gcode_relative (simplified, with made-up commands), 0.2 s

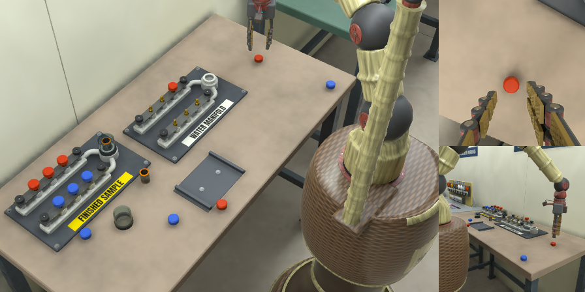R 643 -253 962, 0 0 -100, 82 57 0, 45. Base. Camera -358 1042 2297, 44 -48 -76, -74 -67 0

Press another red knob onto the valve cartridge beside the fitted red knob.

G4 P0
